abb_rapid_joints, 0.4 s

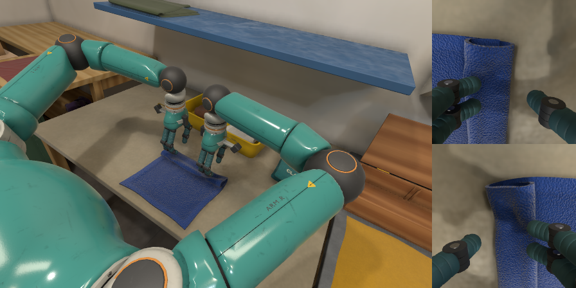R joints 126 57 -77 109 98 -90 -99, 490 -76 860, 8 -1 -100, -100 1 -8, 42, tips 0 -30 146, 12 29 147, -12 29 147. L joints 133 57 -86 107 -78 83 77, 497 71 861, 7 0 -100, 100 -1 8, 42, tips 0 30 145, 12 -29 147, -12 -29 147. Torso joints 314. Base. Camera 55 -318 1342, 68 38 -62, 55 -83 10
T_ROB_R: MoveAbsJ [126.5,57.1,-76.5,108.6,98.0,-90.0,-99.4], vmax, fine, tool0;
T_ROB_R: g_MoveTo 42.1;
T_ROB_R: Set_thumb [0.0,-30.2,145.6];
T_ROB_R: Set_index [11.5,29.3,146.9];
T_ROB_R: Set_middle [-11.5,28.8,146.5];
T_ROB_L: MoveAbsJ [133.4,57.3,-85.8,106.7,-77.9,83.4,77.0], vmax, fine, tool0;
T_ROB_L: g_MoveTo 42.3;
T_ROB_L: Set_thumb [0.0,30.2,145.5];
T_ROB_L: Set_index [11.5,-29.2,146.8];
T_ROB_L: Set_middle [-11.5,-29.1,146.6];
Set_torso [314.2];
Set_base [0.0,0.0,0.0];

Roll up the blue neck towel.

T_ROB_R: MoveAbsJ [123.3,53.7,-76.7,98.1,104.1,-92.7,-107.2], vmax, fine, tool0;
T_ROB_R: g_MoveTo 42.5;
T_ROB_R: Set_thumb [0.0,-30.3,145.6];
T_ROB_R: Set_index [11.5,29.5,146.9];
T_ROB_R: Set_middle [-11.5,29.7,146.7];
T_ROB_L: MoveAbsJ [129.6,53.2,-85.6,95.4,-71.3,87.2,68.6], vmax, fine, tool0;
T_ROB_L: g_MoveTo 42.5;
T_ROB_L: Set_index [11.5,-29.6,147.1];
T_ROB_L: Set_middle [-11.5,-29.5,146.9];
Set_base [0.0,-0.1,0.0];
